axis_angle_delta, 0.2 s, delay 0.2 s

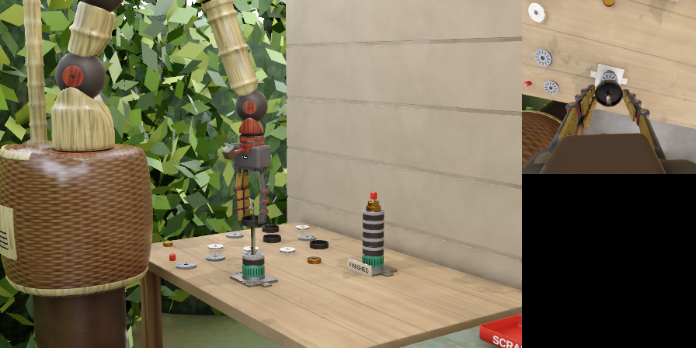R 378 -274 179, 0 0 -100, 24 -97 0, 56. Base. Camera -653 -1913 581, 54 83 -15, 84 -54 -1

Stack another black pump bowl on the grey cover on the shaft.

position: 0.0 -0.1 -6.4; rotation: -0.52 -0.85 0.04 0.2; gripper: 5.3
base: 0.0 0.0 0.0
